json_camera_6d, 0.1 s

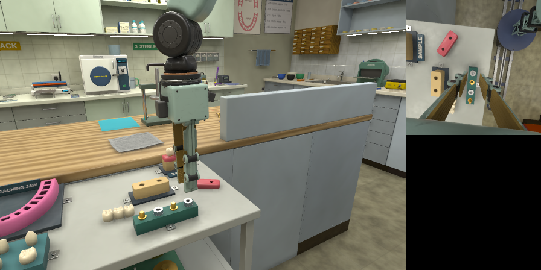R -41 110 621, 3 95 32, 42 28 -86, 40. Camera 408, -1 -95 -31
{"arm": {"position": [-0.041, 0.110, 0.621], "rotation": [0.908, -0.158, 0.387, 0.417, 0.279, -0.865], "gripper": 0.040}}

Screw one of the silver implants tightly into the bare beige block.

{"arm": {"position": [-0.043, 0.128, 0.625], "rotation": [0.894, -0.152, 0.422, 0.448, 0.271, -0.852], "gripper": 0.040}}
